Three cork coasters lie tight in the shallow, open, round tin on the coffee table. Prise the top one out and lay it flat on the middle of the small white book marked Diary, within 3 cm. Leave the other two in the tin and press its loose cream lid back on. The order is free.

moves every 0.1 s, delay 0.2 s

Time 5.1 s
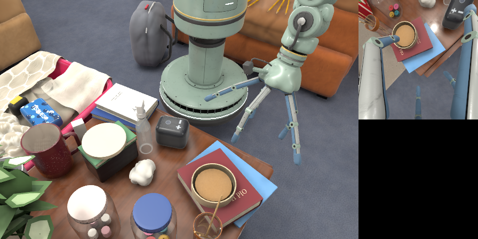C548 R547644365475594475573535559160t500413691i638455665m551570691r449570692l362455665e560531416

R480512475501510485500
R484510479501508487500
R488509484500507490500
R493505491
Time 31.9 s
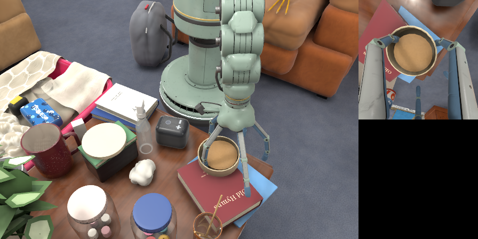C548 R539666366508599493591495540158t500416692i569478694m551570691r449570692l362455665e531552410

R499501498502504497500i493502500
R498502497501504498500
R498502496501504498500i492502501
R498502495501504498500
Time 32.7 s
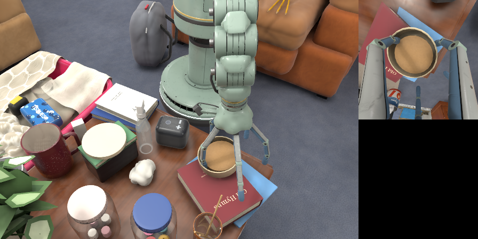C548 R538665363511599494595491531156t500420692i568478693m551570691r449570692l362455665e530555410

R497502496501503498500
hold
hold
R501503501501500499500t500489499i516495499m499499500
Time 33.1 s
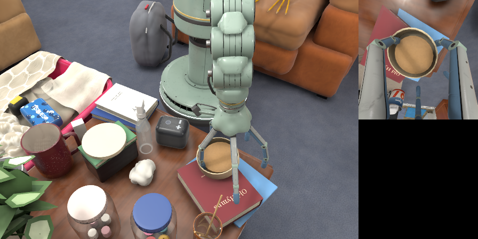C548 R537665362511599494596491526155t500421693i568478693m551570691r449570692l362455665e529558410

R503504501501500500500t500496500i568478474m496494501r503495501l501500502
R503505501500500500500t500505501i559481479m491488502r508489502l504501504
R503505501500500500500t500520503i526491488m488483503r512483503l509503508
R503505501500500500500i494502504m490487502l509503508
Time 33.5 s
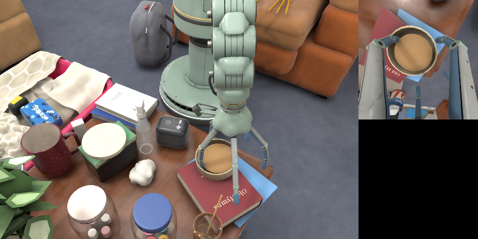C548 R537665362510599494596492526154t500414692i615463683m548566692r451567692l362455666e531557410

R505505502501500500500t500496499i511496490m509512499r492511498l495498496
R505506503501500500500t500489497m512517498
R504506503t500488496
Rt500493498
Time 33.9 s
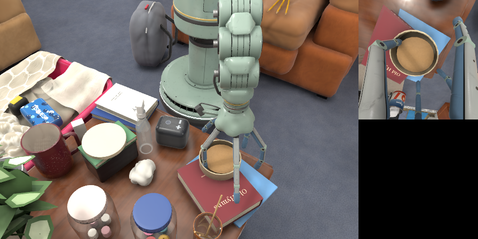C548 R538666362507599493596495526143t500419693i630458672m545561694r455562694l365456669e534557410

Rt500496499
Rt500498500
hold
hold
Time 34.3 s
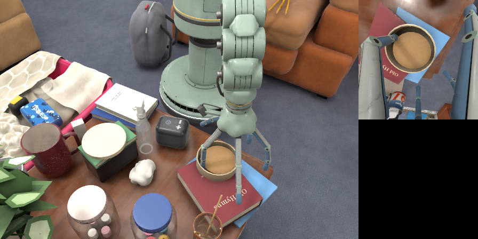C548 R539667362507600493596495526163t500409690i638455665m550569692r449570692l364456668e534557410

Rt500503501
Rt500505502m498497500r503497500
R501501501501500497500
R501500501t500504501r503497500
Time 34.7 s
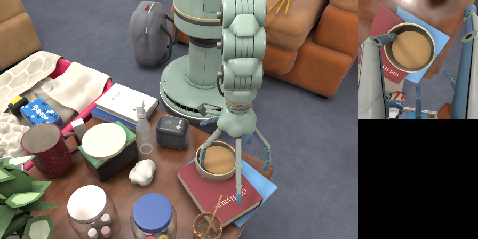C548 R539667362507600493597496526163t500409690i638455665m550569692r449570692l364456668e534557410

R501500501501500496500t500504501m498497500r503496500
R501501501501500496500
R501501501501500496500m498497500r503496500
Rm498497500r503496500
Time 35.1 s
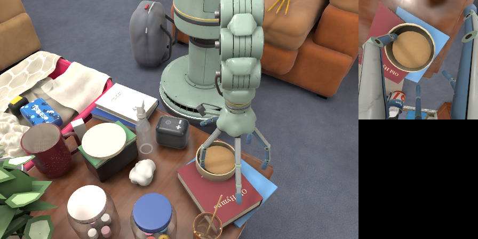C548 R539666362509599493596493526155t500409691i638455665m548565692r453564692l364456668e532557410

Rm498497500r503496500
R501502501m498497500r503496500
Rm498497500r503496500
Rm498497500r503496500
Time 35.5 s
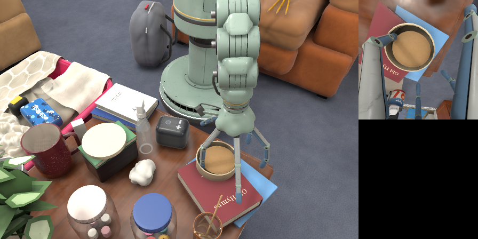C548 R539666362510599493596492526149t500408691i638455665m545562692r457560692l364456668e531557410

Rm498497500r503496500
Rm498497500r503496500
Rm498497500r503496500
Rm498497500r503496500
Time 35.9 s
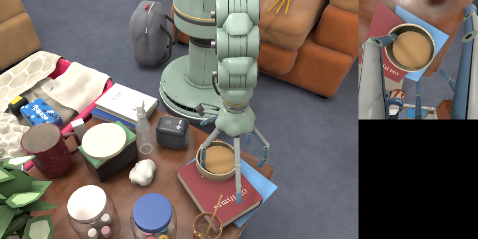C548 R539666362511599493596491526142t500409691i638455665m542558692r460555691l364456668e531557410

Rm498497500r503496500
Rm498497500r503496500
R501502501501500499500m497497500r503496500
Rm497496500r503496500
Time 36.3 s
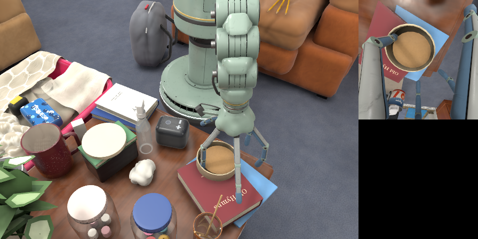C548 R539666362511599493596491526134t500409691i638455665m540555692r464550691l364456668e531557410

Rr503496500
Rm497496500r503496500
Rm497496500r503496500
Rm497496500r503496500
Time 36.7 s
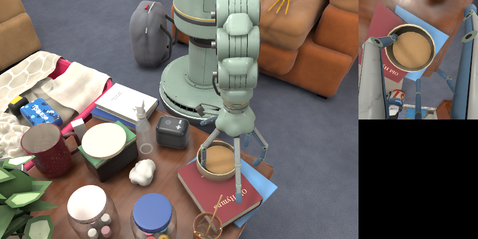C548 R539666362511599494596491526127t500409691i638455665m537551692r468545691l364456668e531557410

Rm497496500r503496500
Rm497496500r503496500
Rm497496500r503496500
Rm497496500r503496500
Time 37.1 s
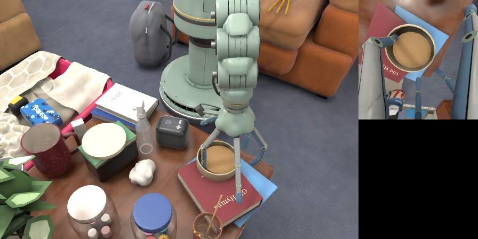C548 R539666362511599494596491526118t500409691i638455665m533546692r471540691l364456668e531557410

Rm497496500r503496500
Rm497496500r503496500
Rm497496500r503496500
Rm497496500r503496500
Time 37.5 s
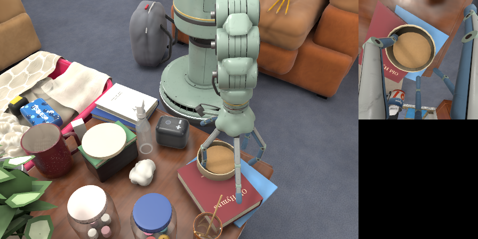C548 R539666362511599494596491526110t500410691i638455665m530541692r475535692l364456668e531557410

Rm497496500r503496500
Rm497496500r503496500
Rm497496500r503496500
Rm497496500r503496500
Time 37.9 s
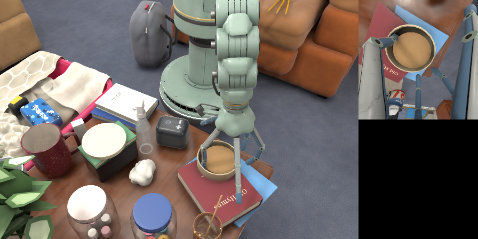C548 R539666362511599494596491526102t500410691i638455665m526536692r478530692l364456668e531557410

Rm497495500r503496500
Rm497495500r503496500
Rm497495500r503496500
Rm497495500r503496500
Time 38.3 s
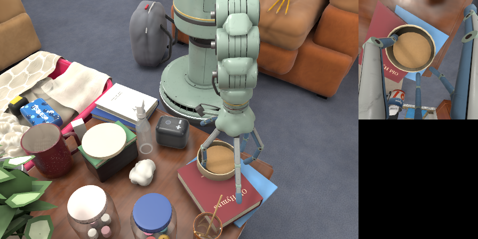C548 R539666362511599494596491526093t500410691i638455665m522531692r482525692l364456668e531557410

Rm497495500r503496500
Rm497495500r503496500
Rm497495500r503496500
Rm497495500r503496500
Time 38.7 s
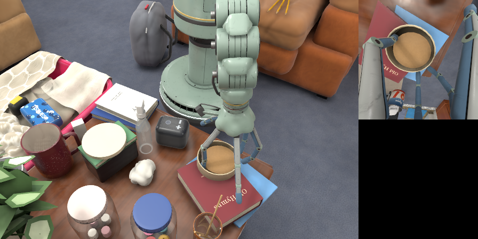C548 R539666362511599494596491526084t500410691i638455665m518525692r486520692l364456668e531557410

Rm497495500r503496500
Rm497495500r503496500
Rm497495500r503496500
Rm497495500r500500499
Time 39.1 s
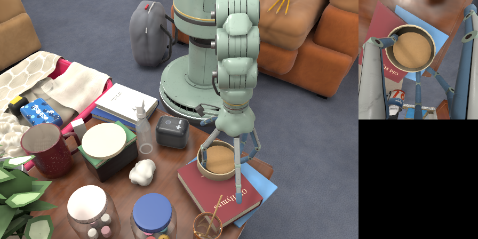C548 R539666362511599494596491526076t500410691i638455665m514519692r489515692l364456668e531557410

Rm497495500
Rt500521501i500500501m497496498r504495498
Rt500542500i494502505m489485492r513482492l501500501
Rt500558497i491503508m480473484r520472485l506502505
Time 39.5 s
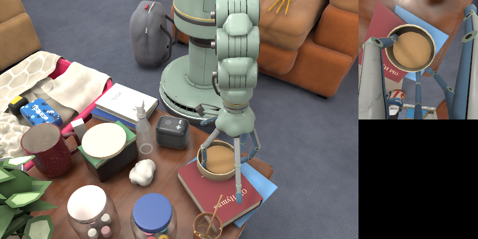C548 R539666362511599494596491526073t500410691i638455665m511515693r489515691l364456668e531557410

Rt500560495i491503507m472462477r526465479l510503508
Ri491503507m471462476r526466479l510503508
Ri491503507m471462476r526467479l509503507
Rt500561495i491503507m472464477r526468479l509503507
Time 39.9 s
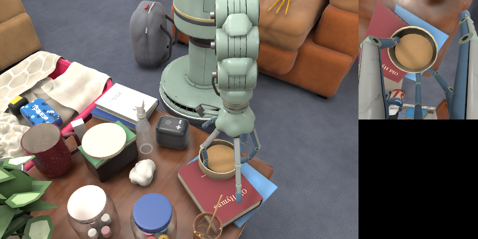C548 R539666362511599494596491526071t500416690i629458673m513518693r489515692l372458674e531558410

R500501500i490503506m472465478r526469480l510503506
Ri490503506m472465478r526469480l506502504
Ri490503506m472465478r526470480l504501502
R501501500500500503500i490503505m472465478r527470480l506502503
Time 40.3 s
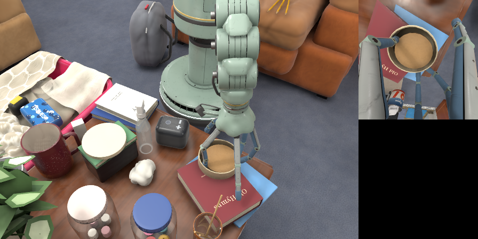C548 R539666362511599494596491526070t500415689i616462682m513517692r490514692l384462683e531558410

R502500501498501507500i491503504m472465478r527470480l505501502
R504500501497501510500m472465478r527471480l505502502
R504500502497501511500m472465478r528471480l505502502
R504499501497501511500m472465478r528471480l506502503
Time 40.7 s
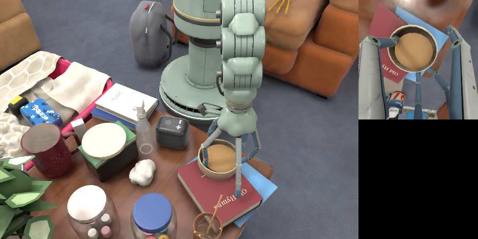C548 R539666362504600492597498525070t500415689i604466688m513517692r490513692l390464686e537555410

R503498500498501510500t500562495i499500501m472466477r528472480l505502502
R503499500499500507500m472466477r528472480
R502500500499500503500m471465477r529473480
Rm471466477r529473480
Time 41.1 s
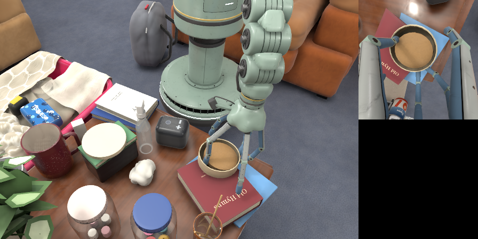C548 R540665363490599489596513524069t500415689i603467689m512517692r491513691l397467689e547553411

Rt500563495m471466477r529473480
Rm471466477r529473480
Rm471466477r530474480
Rm471466477r530474480
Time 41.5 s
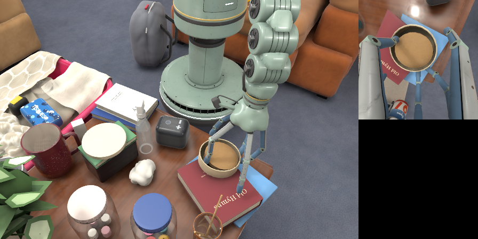C548 R540665363489599488596514524069t500415689i603467689m512517692r491513691l398467689e548553411

Rm471466477r530474480
Rm471466477r531474480
Rm470466477r531474480
Rm470466477r531474480
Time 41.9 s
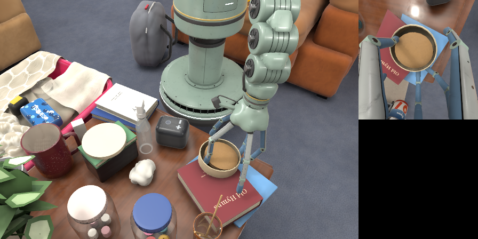C548 R540665363489599488596514524069t500415689i603467689m512517692r491513691l398467689e548553411

Rm470465477r531475480
Rm470465476r531475479
Rm470465476r531475480
Rm469465476r531475480
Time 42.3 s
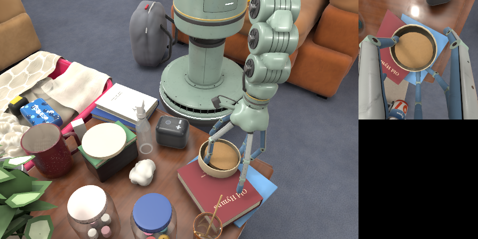C548 R540665363489599488596514524069t500415689i603467689m512517692r491513691l398467689e548553411

Rm469465476r531475480
Rm469465476r532475480
Rt500563496m469465476r532476480
Rm469465475r532476480
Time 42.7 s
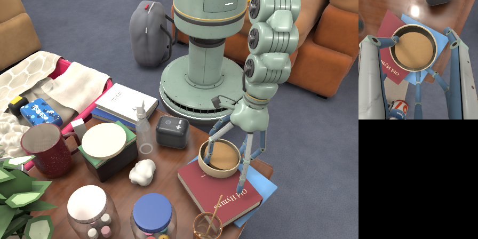C548 R540665363489599488596514524069t500414689i603467689m512517692r491513691l398467689e548553411

Rm469465475r532476480
Rm468465475r532476480
Rm468465475r532476480
Rm468465475r532476480
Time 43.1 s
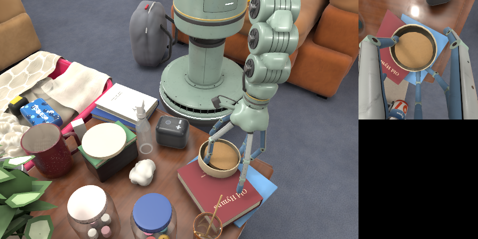C548 R540665363489599488596514524069t500414689i603467689m512517692r491512691l398467689e548553411

Rm468465475r532476480
Rm468465475r533476480
Rm468464474r533476480
Rm467464474r533477480
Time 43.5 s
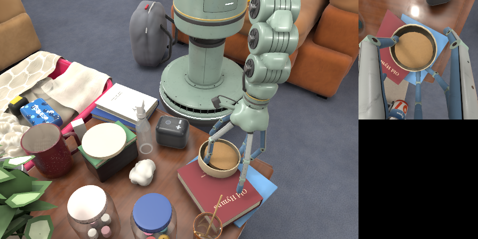C548 R540665363489599488596514524069t500414689i603467689m512516692r491512691l398467689e548553411

Rm467464474r533477480
Rm467464474r533477480
Rm467464474r533477480
Rm467464473r533477479
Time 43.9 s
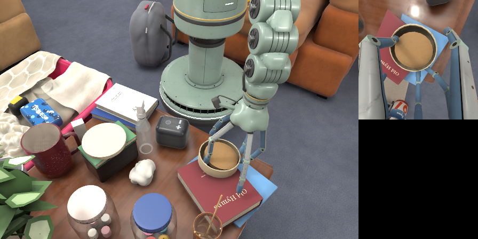C548 R540665363489599488596514524068t500414689i603467689m512516691r491512691l398467689e548553411

Rm467464473r533477479
Rm467464473r533478480
Rm467465473r533478480
Rm468465474r532478481
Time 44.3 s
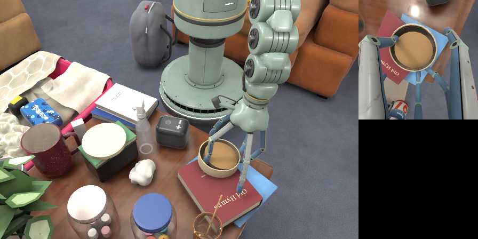C548 R540665363489599488596514524068t500413689i603467689m511515691r492512690l398467689e548553411

Rm468465474r532478481
Rm468464474r532478481
Rm467464473r532479480
Rm467464473r532479480
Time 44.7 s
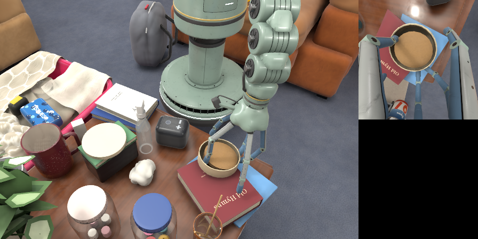C548 R540665363489599488596514524068t500413689i603467689m511515691r492512690l398467689e548553411

Rm467464473r532479480
Rm467464473r532479481
Rm468464473r532479481
Rm468464473r532479481
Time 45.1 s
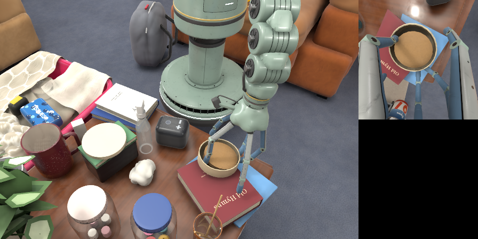C548 R540665363489599488596514524067t500413689i603467689m511515691r492511690l398467689e548553411

Rm468464473r532479481
Rm468464473r532479482
Rm468464473r532479482
Rm468464473r532480482
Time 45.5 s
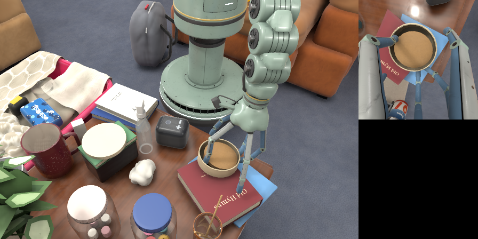C548 R540665363489599488596514524067t500413689i603467689m511515691r492511690l398467689e548553411

Rm468463473r532480482
Rm468463472r532480481
Rm468463472r532480481
Rm468463472r532480481
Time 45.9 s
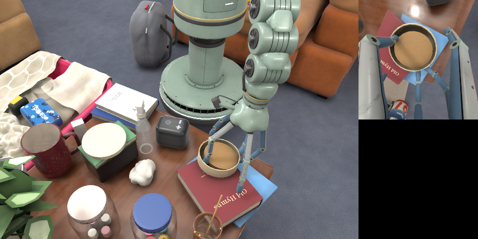C548 R540665363489599488596514524067t500413688i603467689m511515691r492511690l398467689e548553411

Rt501563498m473471481r531481483
R500500500500500502500t501554500i498501501m477477485r527487487l502501501e507502502
R501500500499500503500t501544502i496501501m482482489r520491492l503501502e512503503
Rt501534503i497501501m487487493r514495496e509501503
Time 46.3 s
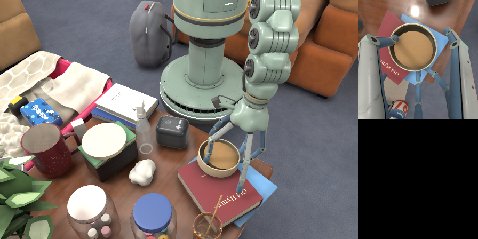C548 R540665363488599488596514523068t500413689i602467689m511515691r492511690l398467689e549553411

Rt501529503i499500500m489488494r511496497l501500500
R500500500500500501500t501525503i502499499m490490496r510497498l499500499
Rt501522503i503499499m491491497r508497498l497499499
Rt500519503i506498498m492491497r508497498l494498498
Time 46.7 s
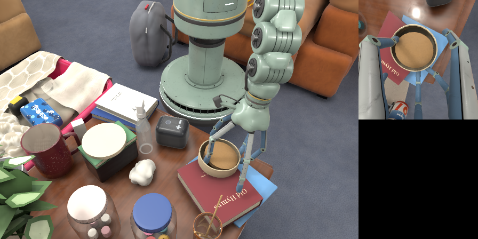C548 R540665362486598487596517523070t500415689i599468690m513518692r490513691l401468691e551554412

Rt500517502i509497496m492491497r507497498l491497496
R500500500t500516502i511497494m493492497r506497498l489497494
R500500500499500502500t500514502i512496493m494493498r504498499l488496493
R501500500499501505500i512496493m494493498r505497499l488496493
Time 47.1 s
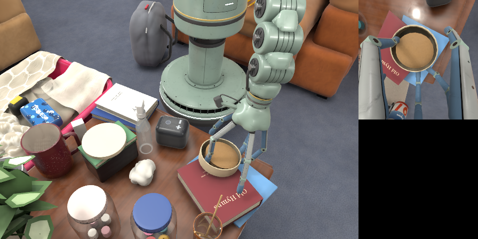C548 R540665363486598487596517523072t500416690i608465687m514520693r490514692l392465687e551554412

R501500500499501506500i510497494m494493497r505497498l490497493
R501500500498501506500i508498495m493492497r505497498l492497495
R501500500498501507500i505498496m493492497r505497498l495498496
R502500500498501509500m493492497r505497498l497499498
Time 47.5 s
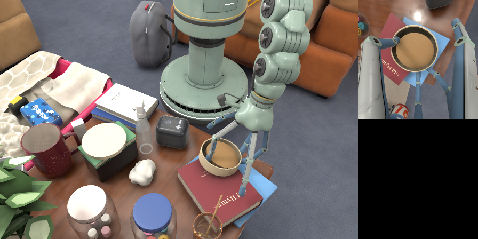C548 R540665363479597486595523522072t500417690i622460679m515521693r489515692l378460678e556555414

R503500500498500509500i502499498m493492497r505497498e519507506
R503500501498500507500m493492497r505497498l499500499
R501501501499501505500m493492497r505497498
R501500501499501503500m493492497r505497498l499500499
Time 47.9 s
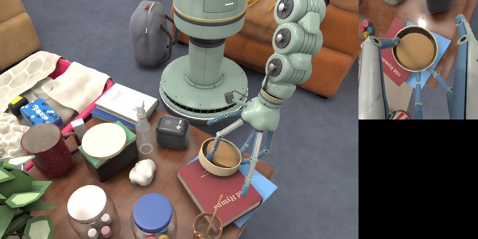C548 R540665362469593484592534521073t500417690i626459675m515521693r489515692l374459675e564558416

Rm493492497r505497498
Rm493492497r505497498l499500500
R500501500m493492497r505497498
Rm493492497r505497499
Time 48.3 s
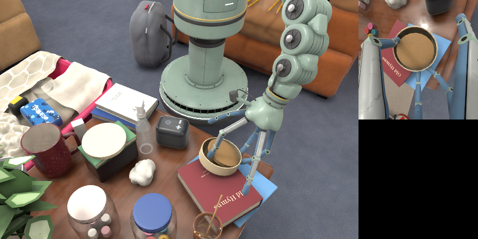C548 R540665363465592483591538519073t500418690i627459675m516522693r489515692l373459675e565559417

Rt500510502m493492497r505497499
Rt500506501m497496499r502498499
Rt500501500m500500501r500500499
Rt500501500m500499500
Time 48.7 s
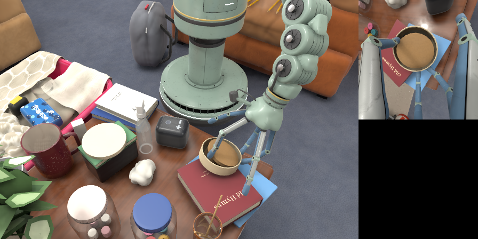C548 R540665363465592483591538519073t500417690i627459675m516522693r489515692l373459675e565559417

Rt500501500
Rm499499499r500499500
hold
hold
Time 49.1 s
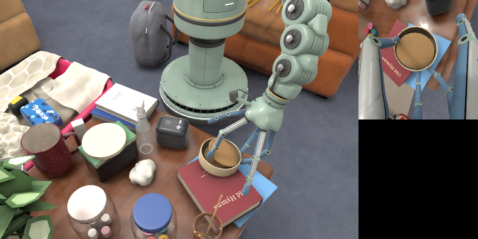C548 R540665363465592483591538519075t500416690i627459675m516523694r489515691l373459675e565559416

R499500500t500503501
R499499499m499498500
R498498499t500504501
R497498499
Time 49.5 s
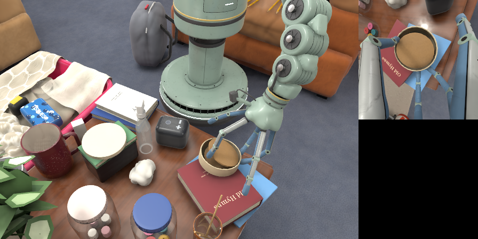C548 R540665363465592483591538519075t500416690i627459675m517523693r489515692l373459675e565559416

R496498498t500504500m498497499
R496499496t500504500
R495500495t500504500m497496499
R495500495e493502496
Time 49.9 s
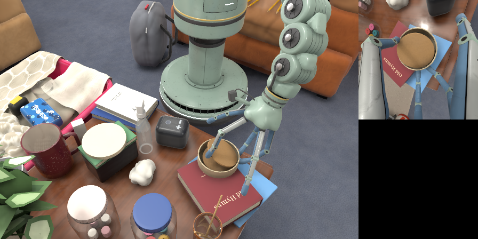C548 R539664362465592483591538519075t500417690i627459675m517524694r489515692l373459675e564558416

R495500495t500504501e492500496
R495500494m496495499e492501497
R495500495e493503497
R494500495m496494498
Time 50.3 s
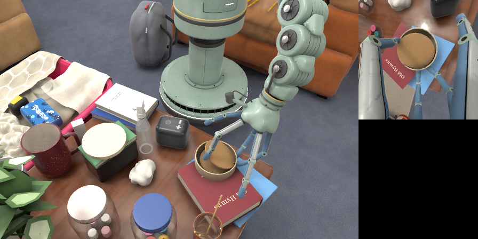C548 R537664360465592483591538519075t500417690i627459675m517523694r489515692l373459675e561559414

R496499496
Rt500505501m496494498
R500500499
Rm496494498
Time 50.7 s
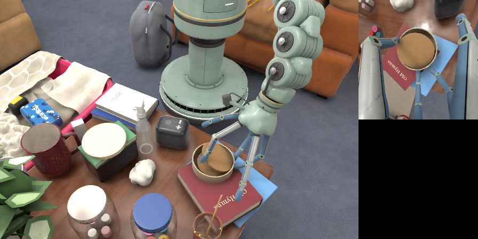C548 R535664358465592483591538519074t500417690i627459675m516523694r489515692l373459675e559560414

R500500500
Rm495494498
R501498501501499498500
R502494502502499494500t500506501
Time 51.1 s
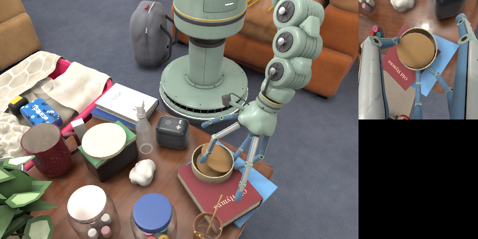C548 R535664358465592483591538519074t500417690i627459675m516522693r489515692l373459675e559560414

R502490502502499491500
R502490502502499490500
R502488503503499488500
R502486504504499487500
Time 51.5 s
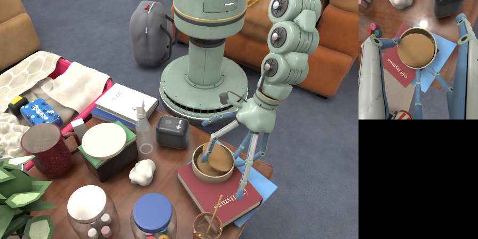C548 R536661359474595484593529522070t500419690i627459675m514520693r489515692l373459675e553552412

R502486505504499487500t500501500m501501501
R503484504503499487500t500497499m503504501
R503485504503499489500t500498499i501500499m504505501r499501500l498499499
R503488504503500492500t500505501i506498496m504506500r497504500l494498495
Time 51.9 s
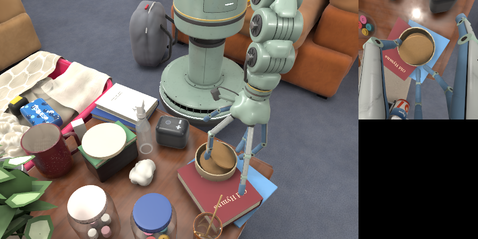C548 R539655361491599488596511524066t500422691i627459675m513518692r489515692l373459675e542542410

R504489504502500494500t500509501i507498495m504506499r496506500l494498495
R503490505502500496500t500509501l495498495
R503493503501500497500l498499498
Rt500501500l498499497
